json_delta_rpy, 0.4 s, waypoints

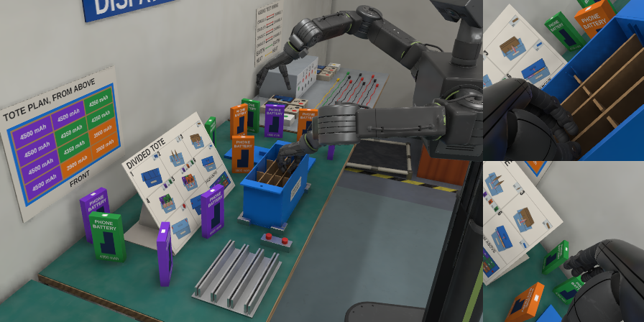R 561 -201 364, 0 0 -100, 100 0 0, 81, tips 13 -10 103, 18 89 104, 3 90 105, -11 90 102, -24 88 86. L 495 -38 144, 13 -3 -99, -95 30 -13, 4, tips 13 -30 104, 20 -47 104, 6 -47 106, -8 -35 48, -17 -32 46. Base. Camera 462 1233 839, 12 -87 -47, -99 -15 2

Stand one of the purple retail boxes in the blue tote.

{"right": {"position": {"x": 0.0, "y": -0.1, "z": 0.0}, "rotation": {"roll": -0.1, "pitch": 0.0, "yaw": 0.0}}, "left": {"position": {"x": 0.8, "y": -0.3, "z": 30.7}, "grip": 0.09, "thumb": {"thumb_x": 0.0, "thumb_y": 0.2, "thumb_z": -0.1}, "index": {"index_x": 0.0, "index_y": -0.2, "index_z": -0.1}, "middle": {"middle_x": 0.0, "middle_y": -3.4, "middle_z": -0.9}, "ring": {"ring_x": 0.0, "ring_y": 1.0, "ring_z": 3.2}, "little": {"little_x": 0.4, "little_y": 0.0, "little_z": 0.3}}, "base": {"forward": 0.0, "left": -0.1, "turn_left": 0.0}}
